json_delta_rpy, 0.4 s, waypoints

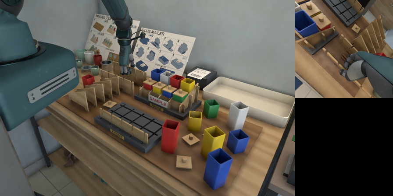R 703 53 88, 58 -16 -80, -77 21 -61, 0, tips 18 53 120, 23 64 102, 3 66 107. Base. Camera -184 -377 498, 80 32 -51, 37 -93 0

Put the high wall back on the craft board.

{"arm": {"position": {"x": 0.2, "y": 0.1, "z": -0.1}, "rotation": {"roll": 0.2, "pitch": -0.1, "yaw": -0.1}, "grip": 0.14, "thumb": {"thumb_x": -3.2, "thumb_y": -14.9, "thumb_z": 5.3}, "index": {"index_x": 0.0, "index_y": -0.2, "index_z": 0.0}, "middle": {"middle_x": 0.0, "middle_y": -0.1, "middle_z": 0.0}}}
